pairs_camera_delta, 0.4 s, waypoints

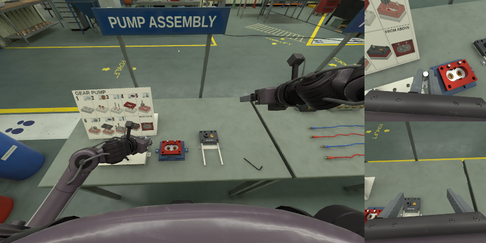R 280 -89 464, -8 -11 99, 99 -9 7, 92. L -181 87 613, 23 -7 97, 94 26 -21, 11. Base. Camera 675, 0 -62 -78

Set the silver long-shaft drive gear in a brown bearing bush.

R: position x=+1 y=+0 z=+0 | L: position x=+90 y=+3 z=+2 rotation rx=+0.1 ry=+0.3 rz=+0.0 grip=-11 | base forward=+0 left=+0 turn_left=+0.0
